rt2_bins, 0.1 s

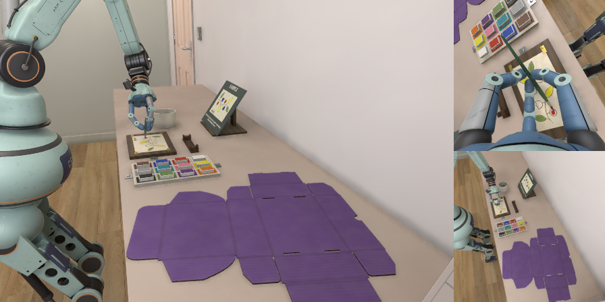R 314 35 83, 0 -65 -76, -48 66 -57, 10, tips 0 -13 146, 10 6 145, -12 7 146. Base. Camera 237 -1127 418, 28 89 -35, 96 -30 0

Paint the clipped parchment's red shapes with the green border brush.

0 129 128 128 128 128 128 255 128 128 128 128 128 128 128 128 128 128 128 128
